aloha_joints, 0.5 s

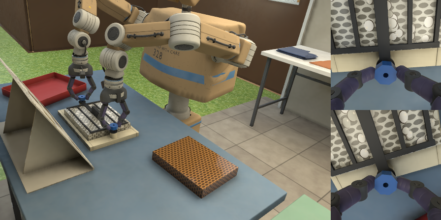R joints 125 12 -132 100 -51 26 -159, 409 -178 66, 0 0 -100, 90 -45 0, 22, tips 0 -20 146, 0 19 146. L joints 112 -2 -114 73 -72 26 156, 439 85 67, 0 0 -100, -99 14 0, 22, tips 0 20 145, 0 -19 146. Torso joints 450. Base. Camera 937 779 570, -66 -60 -45, -71 70 9
[1.947, -0.031, -1.984, 1.271, -1.265, 0.447, 2.730, 0.18, 0.000, 0.020, 0.145, 0.000, -0.019, 0.146, 2.182, 0.214, -2.300, 1.748, -0.898, 0.454, -2.769, 0.17, 0.000, -0.020, 0.146, 0.000, 0.019, 0.146, 0.450, 0.000, 0.000, 0.000]

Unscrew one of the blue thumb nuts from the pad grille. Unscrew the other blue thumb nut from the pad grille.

[1.956, -0.029, -1.976, 1.271, -1.277, 0.454, 2.739, 0.06, 0.000, 0.006, 0.139, 0.000, 0.003, 0.137, 2.195, 0.216, -2.300, 1.747, -0.901, 0.469, -2.792, 0.06, 0.000, -0.006, 0.140, 0.000, -0.003, 0.136, 0.450, 0.000, 0.000, 0.000]
